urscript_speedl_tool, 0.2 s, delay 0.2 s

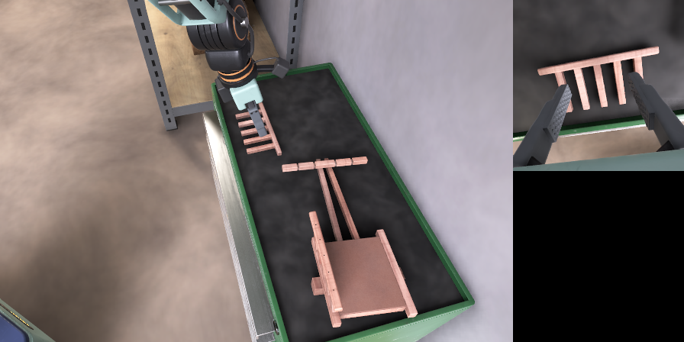R 0 547 529, 26 96 6, 26 -1 -97, 64. Camera 584, 0 81 59, 100 1 0

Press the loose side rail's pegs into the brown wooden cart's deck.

speedl(in_tool([0.001, 0.003, 0.000, 0.00, 0.00, 0.00]), a=5)
rq_move(51)
